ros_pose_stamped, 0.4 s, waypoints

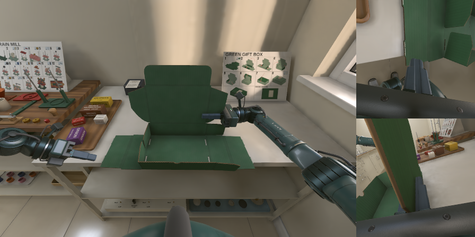R 577 -113 122, 1 100 -2, 100 -1 -7, 2. L 417 314 50, 24 -69 -68, -25 -72 64, 0. Base. Head 0 39. Camera 115 0 478, 78 0 -63, 0 -100 0
right_pose: {position: {x: 0.5766, y: -0.1126, z: 0.1218}, orientation: {x: -0.523, y: -0.486, z: -0.480, w: 0.509}}
right_gripper: {position: 0.0025}
left_pose: {position: {x: 0.4167, y: 0.3145, z: 0.0504}, orientation: {x: 0.915, y: -0.072, z: 0.158, w: 0.364}}
left_gripper: {position: 0.0000}
base: {forward: 0.0000, left: 0.0000, turn_left: 0.000}
head: {pan: -0.001, tilt: 0.681}

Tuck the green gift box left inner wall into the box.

right_pose: {position: {x: 0.5754, y: -0.1123, z: 0.1159}, orientation: {x: -0.530, y: -0.491, z: -0.471, w: 0.507}}
right_gripper: {position: 0.0000}
left_pose: {position: {x: 0.4152, y: 0.3404, z: 0.0377}, orientation: {x: 0.882, y: -0.087, z: 0.161, w: 0.434}}
base: {forward: 0.0000, left: 0.0001, turn_left: 0.000}
head: {pan: -0.002, tilt: 0.681}
